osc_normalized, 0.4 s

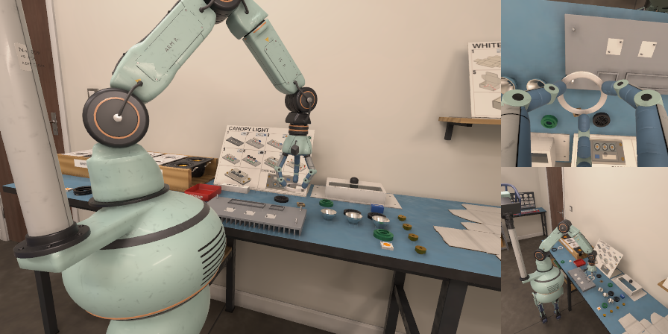R -370 -350 927, 0 0 -100, 89 -45 0, 56, tips 0 -36 146, 30 17 146, -32 17 146. Base. Camera -468 456 1150, 28 -93 -22, -95 -30 3

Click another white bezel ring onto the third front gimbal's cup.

[0.000, 0.000, 0.000, 0.000, 0.000, 0.000, 0.42, 0.000, 0.000, 0.000, 0.000, 0.000, 0.000, 0.000, 0.000, 0.000, 0.552, -0.012, 0.000]
